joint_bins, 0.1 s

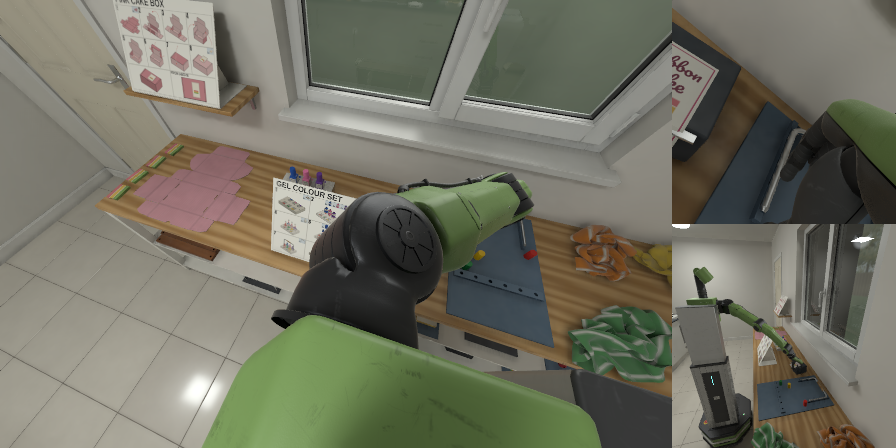R joints -65 47 27 19 130, -265 -692 861, -13 11 -99, -5 -99 -11, 24, tips 15 20 124, 15 74 125, 6 43 74, -10 40 66. Torso joints 820. Base. Head -72 56. Camera 72 -68 1563, 17 -53 -83, -95 -31 0

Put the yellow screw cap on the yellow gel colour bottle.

127 123 128 131 119 64 128 128 128 128 128 128 128 128 128 128 128 128 128 128 128 128 128 128
